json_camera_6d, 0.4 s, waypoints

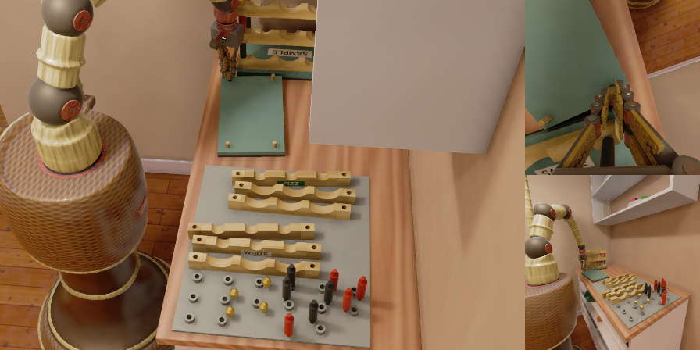R -105 -333 2168, 1 65 76, -92 -30 26, 9. Base. Camera 1484, -1 -65 -76
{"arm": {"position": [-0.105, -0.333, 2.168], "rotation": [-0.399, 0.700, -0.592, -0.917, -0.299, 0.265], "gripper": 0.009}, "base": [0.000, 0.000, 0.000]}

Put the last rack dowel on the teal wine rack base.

{"arm": {"position": [-0.107, -0.323, 2.177], "rotation": [-0.398, 0.695, -0.599, -0.917, -0.295, 0.268], "gripper": 0.000}, "base": [0.000, 0.001, 0.000]}
